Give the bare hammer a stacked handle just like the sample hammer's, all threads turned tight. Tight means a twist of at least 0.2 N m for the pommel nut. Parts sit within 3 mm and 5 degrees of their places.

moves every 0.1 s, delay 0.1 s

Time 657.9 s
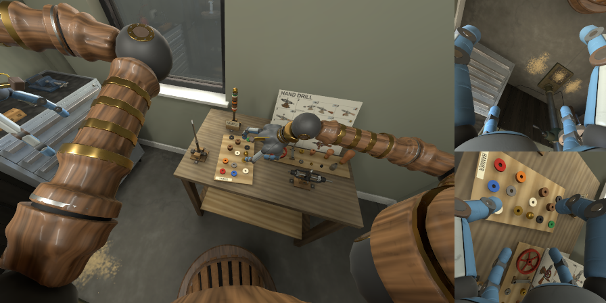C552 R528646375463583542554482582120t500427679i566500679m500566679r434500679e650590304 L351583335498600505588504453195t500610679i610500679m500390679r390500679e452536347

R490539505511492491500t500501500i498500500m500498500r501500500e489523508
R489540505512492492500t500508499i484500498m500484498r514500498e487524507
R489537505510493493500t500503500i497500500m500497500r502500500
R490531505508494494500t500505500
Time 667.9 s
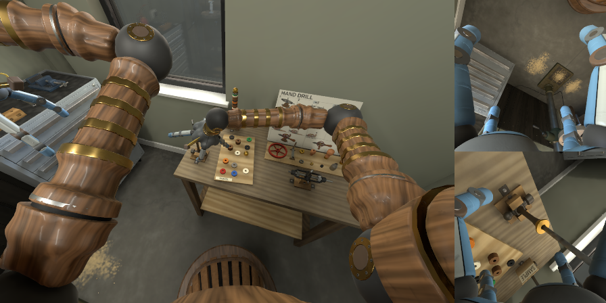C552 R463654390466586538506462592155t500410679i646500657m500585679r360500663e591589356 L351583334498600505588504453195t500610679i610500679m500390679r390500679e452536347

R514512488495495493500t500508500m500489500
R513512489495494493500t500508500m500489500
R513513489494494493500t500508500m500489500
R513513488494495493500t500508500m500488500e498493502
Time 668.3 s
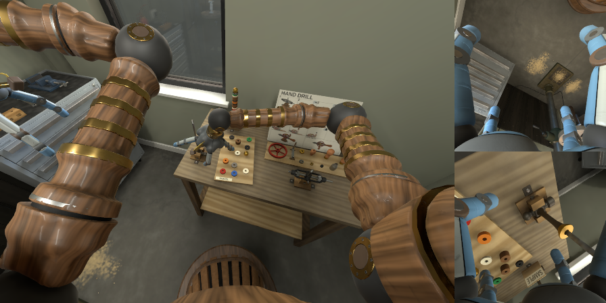C552 R469660385472592528494469595131t500420679i646500657m500571679r360500663e592587356 L351583334498600505588504453195t500610679i610500679m500390679r390500679e452536347

R513512488495495493500t500508500m500488500
R513512489495495493500t500507500m500488500
R513512489495495493500t500510500m500487500
R513512488495494493500t500512500m500487500
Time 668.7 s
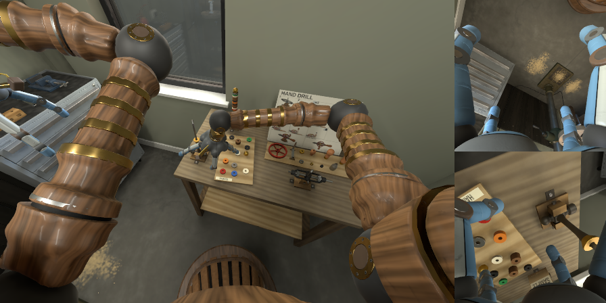C552 R475666380480596519484478596107t500430679i646500657m500557679r360500663e592585357 L351583334498600505588504453195t500610679i610500679m500390679r390500679e452536347

R514512487494494493500t500512499m500487494
R514512487494495493500t500513499m500487488
R514512487495495493500t500512500m500489487
R515513487495495493500t500511498m500490490e495498502
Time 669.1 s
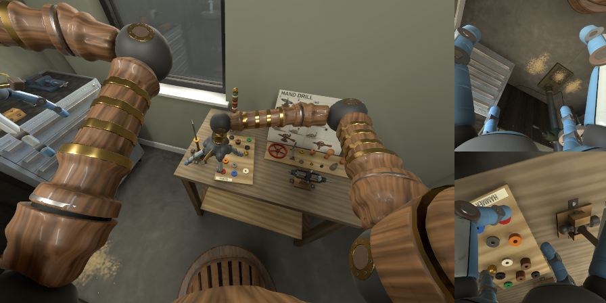C552 R481672374488599510474487596073t500447679i646500657m500539670r360500663e592585357 L351583334498600505588504453195t500610679i610500679m500390679r390500679e452536347

R515513486495495493500t500512492m500495495
R514512487495495494500t500511489m500496498
R512511489496496495500t500512487m500498499
R510508491497498496500t500507496i500500501m500496498r494500495
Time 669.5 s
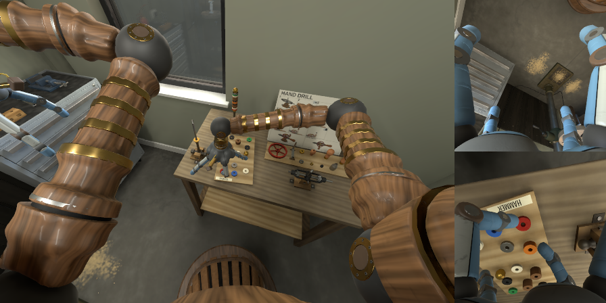C552 R488678369497600502466497594050t500463669i646500657m500532663r360500663e591584357 L351583334498600505588504453195t500610679i610500679m500390679r390500679e452536347

Rt500499503i495500504m500494497r497500498
R502501498t500497502i501500500m500500501r495500495
Rt500502495m500502501
R500499499500499500500t500505494
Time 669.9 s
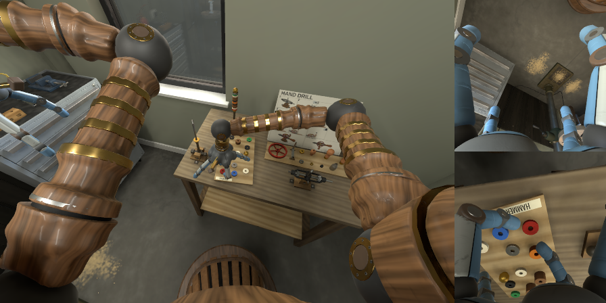C552 R490680367500600500465500594044t500465668i644500659m500529662r356500660e591585357 L351583334498600505588504453195t500610679i610500679m500390679r390500679e452536347

Rt500501498i499500501m500498499r499500500
Rt500499500i501500500m500501500r499500500
R501501499t500499500i499500500m500498500
R500507499t500501499i500500499
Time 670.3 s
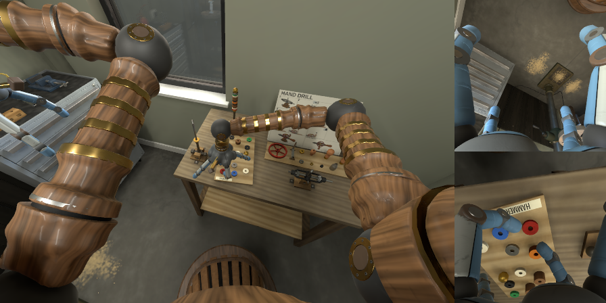C552 R490680367500600500464500593043t500467663i647500657m500530663r353500657e591585357 L351583334498600505588504453195t500610679i610500679m500390679r390500679e452536347

R500513499t500504499m500495500
R500514499m500495500e496507500
R500511500t500505500i505500496m500495500
R500507500t500505500m500495500
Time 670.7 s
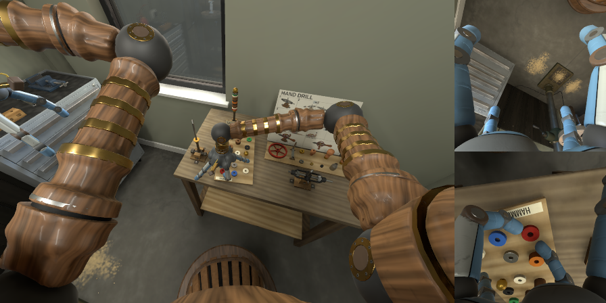C552 R490685367500600500464500593034t500471662i641500662m500525663r356500659e590587357 L351583334498600505588504453195t500610679i610500679m500390679r390500679e452536347

R500504499t500504500m500495500
Rt500504500m500495500
Rt500499500m500499499
Rt500502499i500500499m500496497r500500499
R501499499t500502498i497500502m500495496r503500502
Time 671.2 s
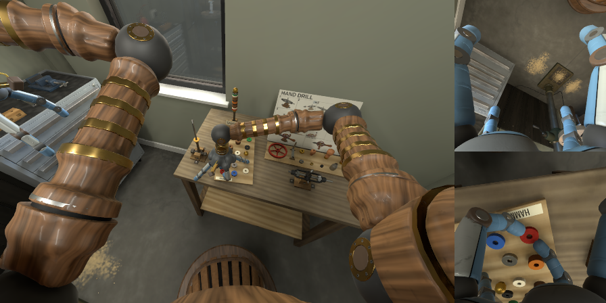C552 R490686367500600500464500593026t500475663i644500659m500521663r356500659e590588357 L351583334498600505588504453195t500610679i610500679m500390679r390500679e452536347

R501491499t500503498i496500503r504500503
R500481500i498500501m500496498r502500501
R499468501t500503498i501500500r499500500e500483503
R497457501t500504498i501500499m500495498r499500499e500477504
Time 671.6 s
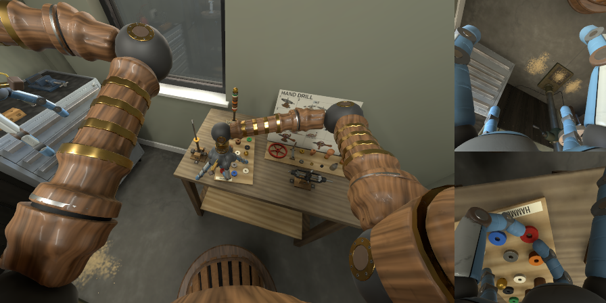C552 R490682367500600500464500593025t500475662i635500667m500520662r365500667e590587357 L351583334498600505588504453195t500610679i610500679m500390679r390500679e452536347

R495452503i499500500m500494497r501500500e497473505
R493451506t500505498i495500503m500493496r505500503e495474505
R490451510t500506497i492500505m500492495r508500505e489474506
R487453513i492500505r508500505e486476506
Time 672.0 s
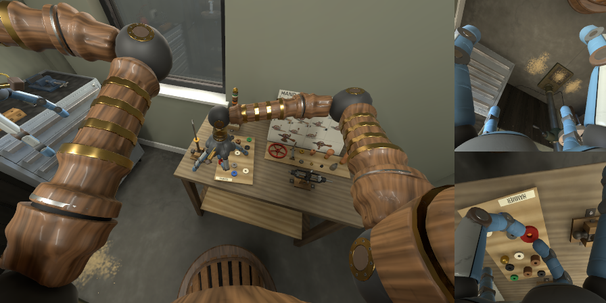C552 R488663369500600500464499593024t500476662i633500667m500520662r367500667e590575359 L351583334498600505588504453195t500610679i610500679m500390679r390500679e452536347

R482456517i492500505m500491495r508500505e480478507
R478459521t500506496i492500505r508500505
R477462523
R476462523
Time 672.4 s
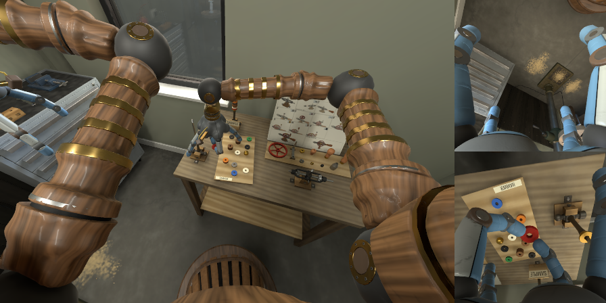C552 R480642377500600500464500593024t500476663i624500674m500520663r376500674e583563361 L351582334498600505588504453195t500610679i610500679m500390679r390500679e452535347

R474464521e468483506
R472464521e466481505
R471464521e463481504
R471468519
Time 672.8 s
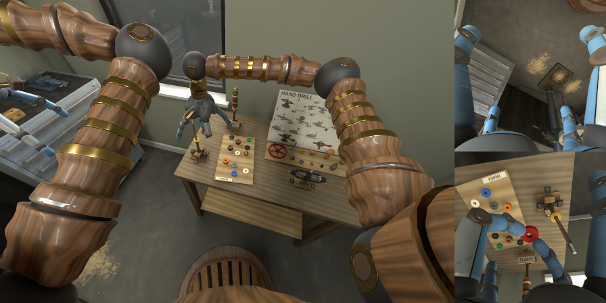C552 R469628387500600499464501593024t500476663i620500676m500520663r380500676e570557363 L351583334498600505588504453195t500610679i610500679m500390679r390500679e452536347

R472476518
R477487516
R487494510
hold
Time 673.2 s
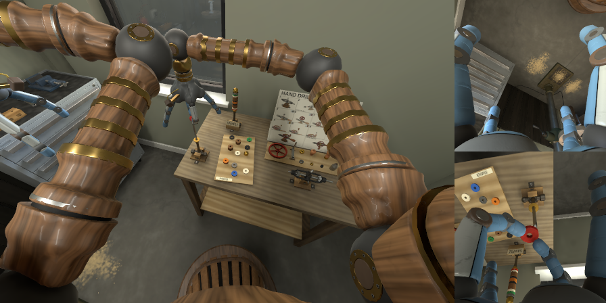C552 R457617395500600499464501593024t500476663i620500676m500520663r380500676e556552364 L351584334498600505588504453195t500610679i610500679m500390679r390500679e453536347

hold
hold
hold
hold
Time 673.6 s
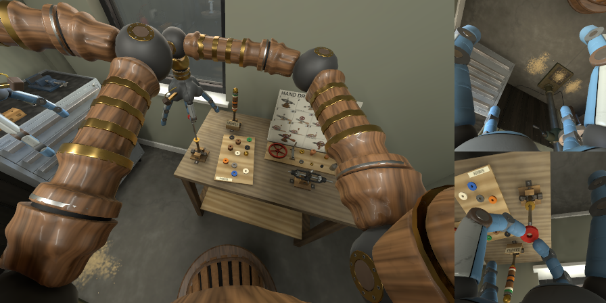C552 R456617396500600500464500593024t500476663i620500676m500520663r380500676e555552364 L351583334498600505588504453195t500610679i610500679m500390679r390500679e452536347

R501503500
R501506501501501499500
R501507500
R500506499
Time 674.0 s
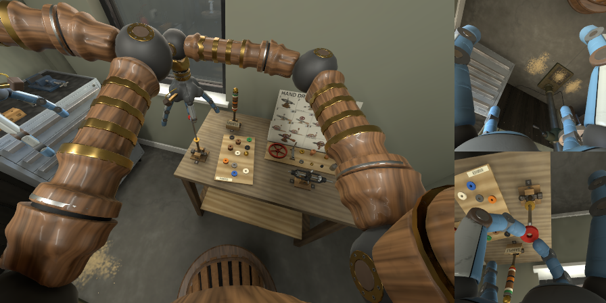C552 R456618397501600501464500593024t500476663i620500676m500520663r380500676e555553364 L351584334498600505588504453195t500610679i610500679m500390679r390500679e452536347

R501506499
R501507499
R501507499e499502500
R501507499
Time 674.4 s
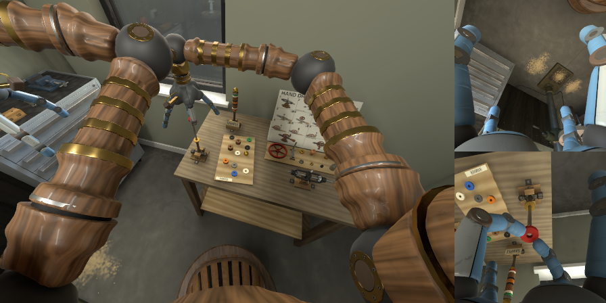C552 R456622397501600501465500593024t500476663i620500676m500520663r380500676e555555364 L351584334498600505588504453195t500610679i610500679m500390679r390500679e452536347

R501508499
R501513498
R501520499
R501527499
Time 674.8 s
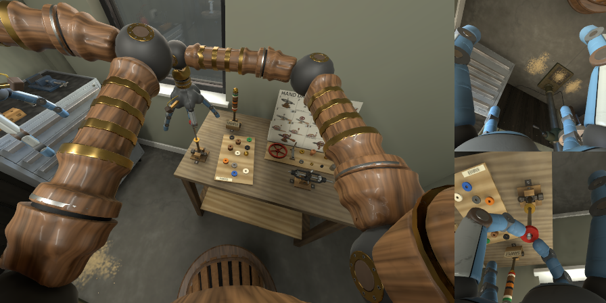C552 R456626397501600501464500593024t500476663i620500676m500520663r380500676e555556365 L351584334498600505588504453195t500610679i610500679m500390679r390500679e452536347

R501533499e497518501
R501535499e497519501
R501533499e499518500
R501528499
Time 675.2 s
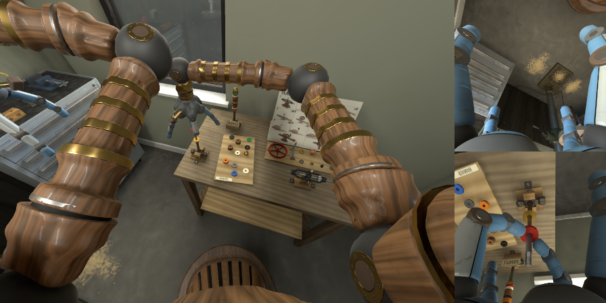C552 R456640397501600501464500593024t500476663i620500676m500520663r380500676e554563365 L351583334498600505588504453195t500610679i610500679m500390679r390500679e452536347

R501520499
R501511499
R501504499
hold
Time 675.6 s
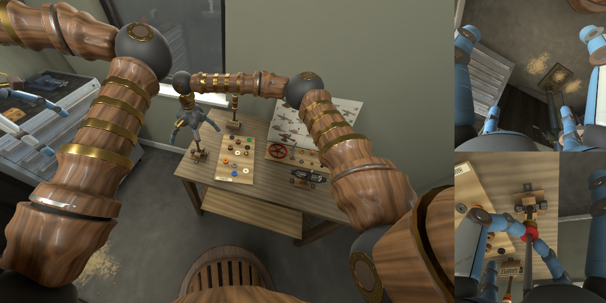C552 R456650397501600501464500593024t500476663i620500676m500520663r380500676e554568365 L351583334498600505588504453195t500610679i610500679m500390679r390500679e452536347

hold
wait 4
Rt500503498m499495497
Rt500499500m500499500
Rm500501500
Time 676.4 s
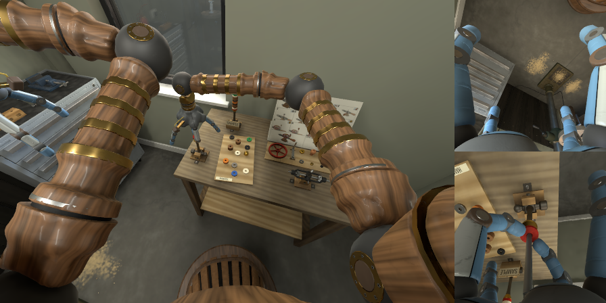C552 R456650397501600501464500593024t500476663i620500676m500520663r380500676e554569365 L351583334498600505588504453195t500610679i610500679m500390679r390500679e452536347

Rt500498500m500502500
Rt500496500i506500497m500507500r494500497
Rt500492500i514500491m500511500r486500491
Rt500495500i514500491m500509500r486500491
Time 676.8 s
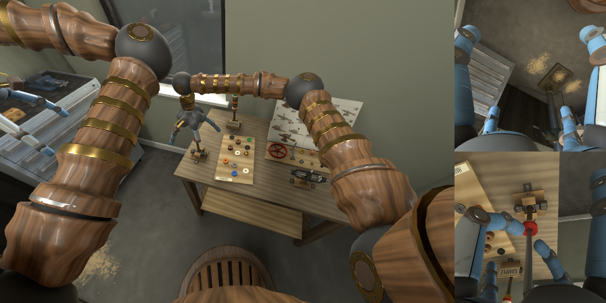C552 R456650397501600501464500593032t500472663i624500674m500524663r376500674e554569365 L351583334498600505588504453195t500610679i610500679m500390679r390500679e452536347

Rt500498500i513500491r487500491
Ri513500490r487500490
hold
Ri506500495r494500495
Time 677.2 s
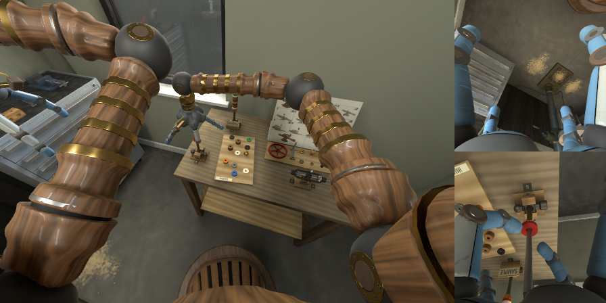C552 R456650397501600501464500593042t500469663i641500662m500531663r359500662e554569365 L351583334498600505588504453195t500610679i610500679m500390679r390500679e452536347

Ri503500497r497500497
R508497496
R519495490i501500499r499500499
R531495485i504500497r496500496
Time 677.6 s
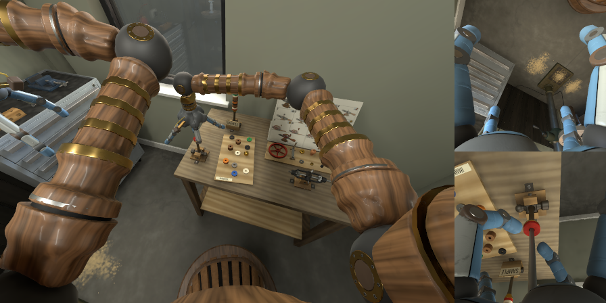C552 R458649396501600501464499593042t500469663i643500660m500531663r357500660e556568365 L351583334498600505588504453195t500610679i610500679m500390679r390500679e453536347

R541497481r496500496e540497497
R545503480i502500498e543498495
R545510480r496500496
R544518481r497500497
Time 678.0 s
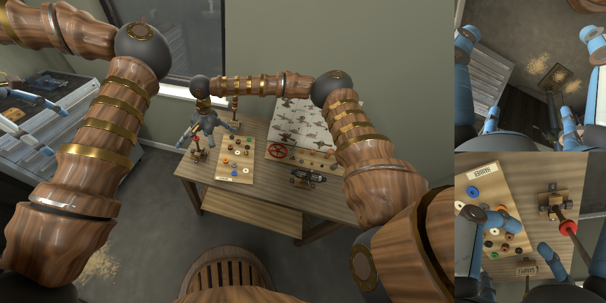C552 R475649388500600502464499593042t500469663i646500657m500531663r357500660e573566363 L351582334498600505588504453195t500610679i610500679m500390679r390500679e452535347

R541524484
R539528484e533514489
R539529484r497500497e534513487
R539527483499500500500e535514485
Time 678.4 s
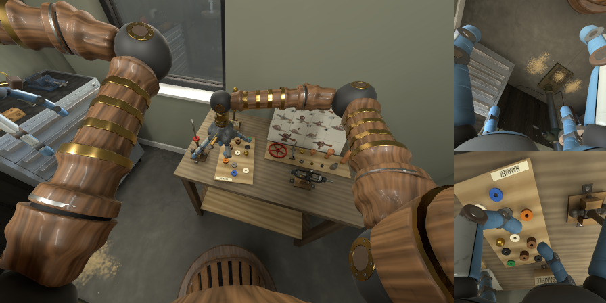C552 R492661381501600501464499593042t500469663i646500657m500531663r358500661e591573359 L351583334498600505588504453195t500610679i610500679m500390679r390500679e452536347

R538526481e534515484
R539525480r497500497e533511483
R539524480
R535521481r497500497
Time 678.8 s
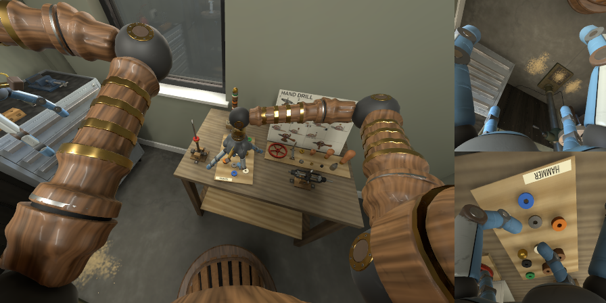C552 R509673373500600501464499593042t500469663i646500657m500531663r359500662e606578351 L351583334498600505588504453195t500610679i610500679m500390679r390500679e452536347

R529518483r497500497
R520511488r497500497
R509504495r494500494
hold
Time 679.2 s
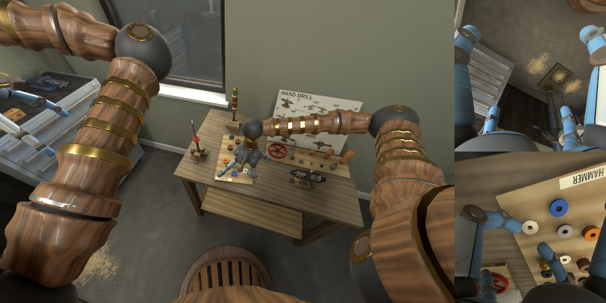C552 R520679368500600501464500593042t500469663i646500657m500531663r361500664e618581344 L351583334498600505588504453195t500610679i610500679m500390679r390500679e452536347

hold
hold
R500499499
R500501499t500503500m500497500
